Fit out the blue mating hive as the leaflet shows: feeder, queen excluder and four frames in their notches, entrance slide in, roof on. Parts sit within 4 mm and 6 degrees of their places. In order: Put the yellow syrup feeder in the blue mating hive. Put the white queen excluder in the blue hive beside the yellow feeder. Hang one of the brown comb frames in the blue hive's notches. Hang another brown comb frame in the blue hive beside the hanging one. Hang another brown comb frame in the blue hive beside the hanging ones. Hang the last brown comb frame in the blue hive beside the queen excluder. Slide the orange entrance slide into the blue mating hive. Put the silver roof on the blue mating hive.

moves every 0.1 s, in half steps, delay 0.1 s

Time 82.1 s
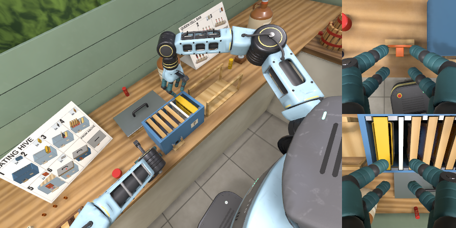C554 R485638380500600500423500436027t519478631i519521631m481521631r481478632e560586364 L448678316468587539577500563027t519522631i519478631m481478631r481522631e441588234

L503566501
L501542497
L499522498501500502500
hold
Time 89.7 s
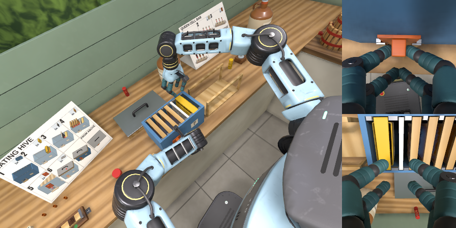C554 R485638380500600500423500436027t519478631i519521631m481521631r481478632e560586364 L484694339468588534576502565013t519514631i519485631m481495630r481506630e460607267

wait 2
Lt500492497i500514494m500510495r500490495
Lt500497499i500505498m500503498r500497498
Lt500501500i500499500m500499500r500501500
Lt500503500i500497500m500497500r500503500
Lt500505500i500495500m500495500r500505500
Lt500509500i500492500m500488501r500512501
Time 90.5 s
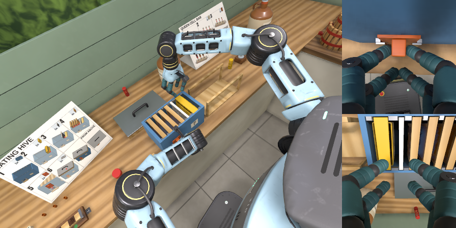C554 R485638380500600500423500436027t519478631i519521631m481521631r481478632e560586364 L484694339468588534576502565017t519516631i519483631m481492630r481508630e461608267

Lt500506500i500495500m500488501r500512501
Lt500502500i500498500m500490501r500510501
L501496494
L507486488m500497500r500503500
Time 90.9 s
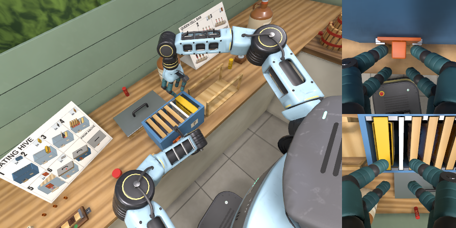C554 R485638380500600500423500436027t519478631i519521631m481521631r481478632e560586364 L484694339468588534576502565029t519523631i519478631m481481631r481519631e461608267

L512470482
L522440471
L529412464
L521382467501502497500
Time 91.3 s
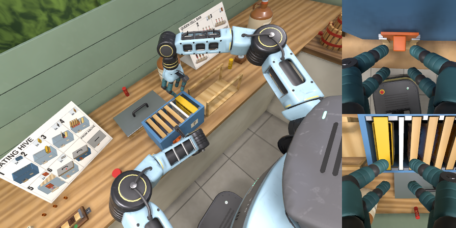C554 R485638380500600500423500436027t519478631i519521631m481521631r481478632e560586364 L486689336468588535576502565027t519522631i519478631m481479631r481521631e460605266

L508366471501500497500e477422460
L482376469504492495500e469428449
L459400460507480493500
L437434448512466490500
